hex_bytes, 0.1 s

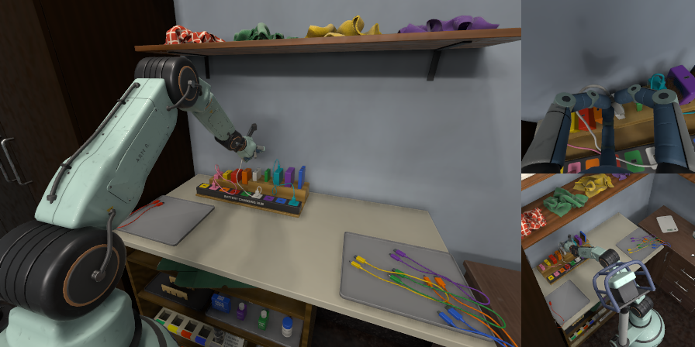R -29 335 1022, 34 48 81, 46 66 -59, 6, tips 0 -4 132, 17 9 133, -8 5 133. Base. Camera 551, 0 40 92, 100 0 0

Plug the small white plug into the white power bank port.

7FC7DB88182C81A85FFFF800800800800800800800800800800800800
